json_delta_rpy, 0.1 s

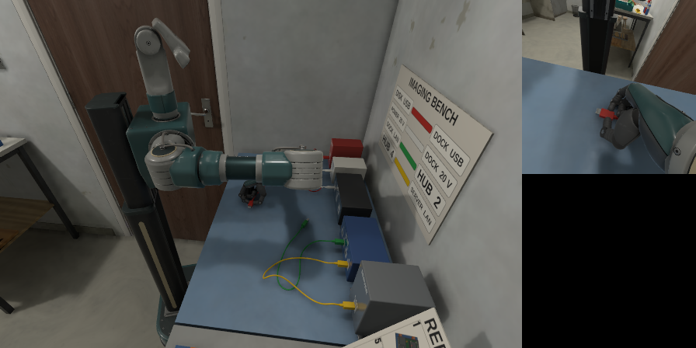R 290 -12 822, -19 -38 -91, -88 47 -1, 4, tips 18 32 106, 19 60 108, 6 44 69, -10 41 61, -21 40 55. Base. Camera 198 -752 1509, 14 80 -59, 98 -19 -1

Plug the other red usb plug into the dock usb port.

{"arm": {"position": {"x": -0.3, "y": 0.2, "z": 7.0}, "grip": 0.00, "thumb": {"thumb_x": 0.0, "thumb_y": -1.6, "thumb_z": 0.7}, "index": {"index_x": -0.5, "index_y": 1.4, "index_z": 0.7}, "middle": {"middle_x": 0.0, "middle_y": 0.0, "middle_z": -1.0}, "little": {"little_x": -0.3, "little_y": 0.2, "little_z": -1.5}}}
